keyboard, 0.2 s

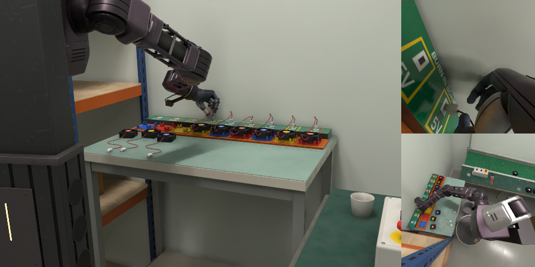R 42 328 1523, 59 79 -18, 46 -15 88, 9, tips 14 25 90, 15 55 91, 6 37 62, -8 34 55, -18 33 50. Base. Camera 379, -1 25 97, 100 3 0

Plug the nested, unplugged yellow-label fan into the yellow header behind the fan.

> a1 s2 x4 thumb 0 4 0 index 1 -6 0
